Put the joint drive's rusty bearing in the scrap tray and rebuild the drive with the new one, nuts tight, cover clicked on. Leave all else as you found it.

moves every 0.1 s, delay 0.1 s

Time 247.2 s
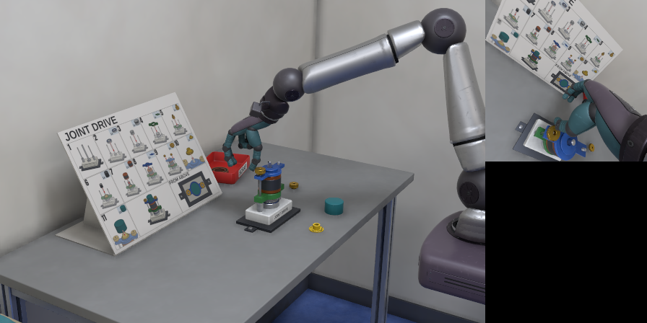C520 R501648652500600500416500555045t520521623i524581625m507581625r490540566l479539560e609565633

R515500492t494490501
R509500487t497488501
R503500484t500488501
R496500483t503490500
R489500484t505493500
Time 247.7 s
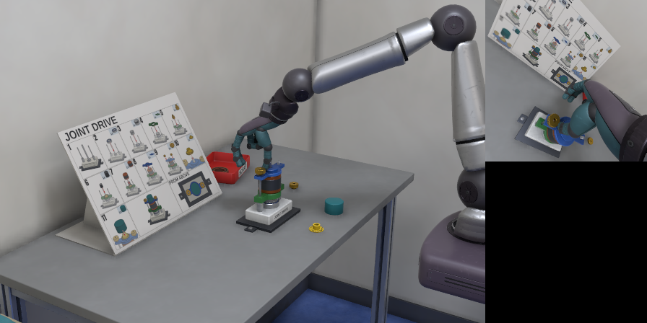C520 R506649650500600500416500554052t509514624i524581625m507581625r490540566l479539560e612563630

R485500488t508497500
R483500495t510502501
R483499502t509507501
R486499508t506510501
R493499512t502512500
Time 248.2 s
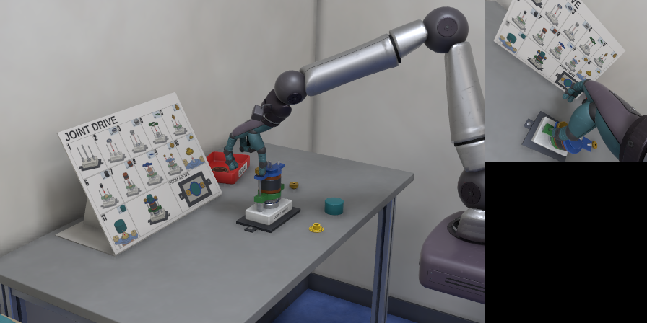C520 R501649646501600500416501554064t517502624i524581625m507581625r490540566l479539560e608565631

R502499513t499512500
R509499513t497508499
R514499512t495505500
R516499509t493501500
R518500505t492497500
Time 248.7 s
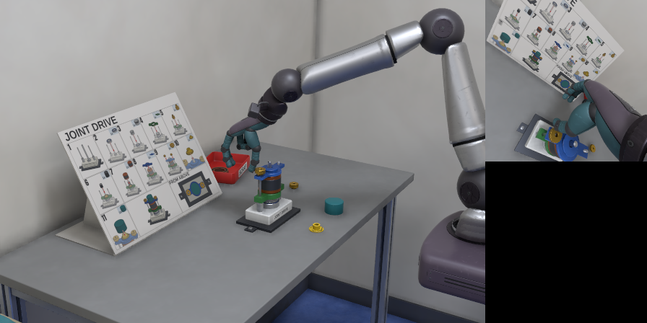C520 R500649651500600500416500554047t521519624i524581625m507581625r490540566l479539560e608566633

R517500497t493493500
R514500491t495490501
R509500486t498489501e506497495
R503500484t500489501
R504500483t503490500
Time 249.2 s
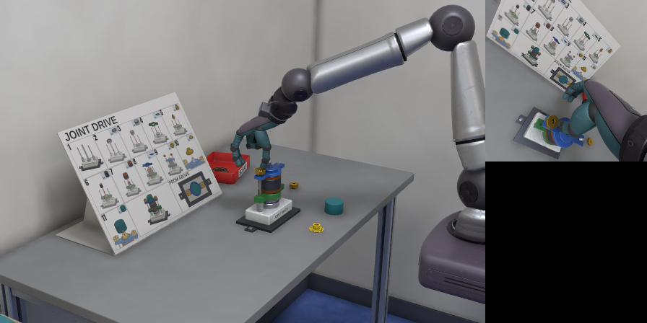C520 R506649651500600500416500554048t510518624i524581625m507581625r490540566l479539560e612563630

R511500482t506493500
R514499484t508497501
R512499491t505501501
Rt501504500
Rt500505500
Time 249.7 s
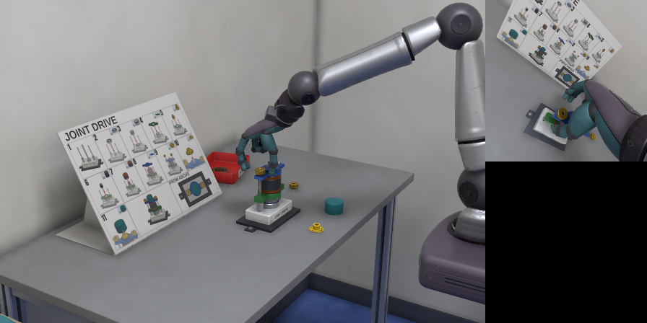C520 R509649645500600500416500554058t515508625i524581625m507581625r490540566l479539560e615562627

hold
hold
R493499505
R486499508
R481500506
